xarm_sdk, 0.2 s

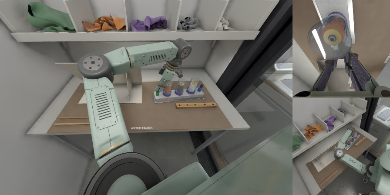R 618 -296 904, 16 26 -95, -87 48 -1, 16. Base. Head -24 47. Camera 226 -31 1309, 62 -28 -73, -41 -91 0
arm.set_servo_cartesian([618.1, -296.4, 904.1, -179.3, 17.6, -118.8])
arm.set_gripper_position(113)
base.move(0.0, 0.0, 0.0)
head.move(-24.1, 47.0)

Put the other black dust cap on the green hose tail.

arm.set_servo_cartesian([620.9, -295.1, 884.7, -179.9, 17.1, -119.0])
arm.set_gripper_position(66)
base.move(0.1, 0.0, 0.0)
